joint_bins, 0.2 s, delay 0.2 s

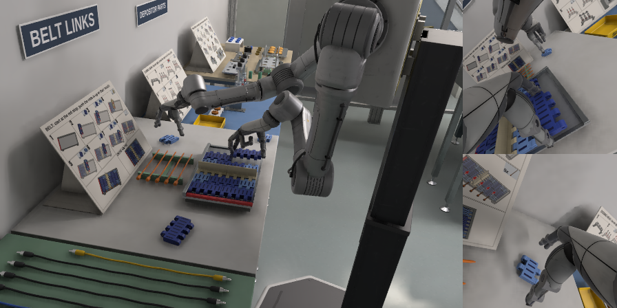R joints 38 9 -45 61 -1 -60 63, 745 -80 56, 4 -1 -100, 99 -15 4, 104, tips 9 -10 133, 26 112 135, 7 113 135, -11 43 71. L joints 2 -1 -66 99 -37 -94 77, 389 -57 68, 3 1 -100, -96 -27 -3, 96, tips 9 6 134, 25 -107 136, 7 -107 136, -11 -47 60. Torso joints 940. Base. Camera -55 1087 729, 36 -80 -48, -90 -44 6

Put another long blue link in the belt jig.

128 128 128 128 128 128 128 198 129 133 128 128 122 128 128 122 128 128 128 128 126 131 128 129 127 134 132 200 128 128 128 128 128 128 128 128 128 128 128 128 128 128 128 128
